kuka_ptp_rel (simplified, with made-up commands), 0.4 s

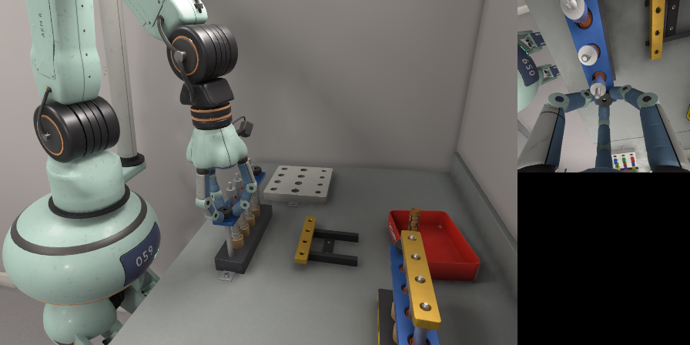R joints 15 -1 130 4 42 27, 307 -82 124, 0 0 -100, 72 -70 0, 20, tips 0 -17 146, 17 8 146, -15 9 146. Torso joints 255. Base. Camera 511 -525 406, -27 87 -41, 96 26 -7

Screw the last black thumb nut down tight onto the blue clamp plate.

PTP_REL {A1 0.14, A2 0.18, A3 -0.20, A4 0.01, A5 0.07, A6 6.98}
GRIP(4.5)
SET_thumb({thumb_x 0.0, thumb_y 2.5, thumb_z -0.5})
SET_index({index_x -3.8, index_y -0.1, index_z -2.3})
SET_middle({middle_x 2.9, middle_y -2.4, middle_z -2.3})
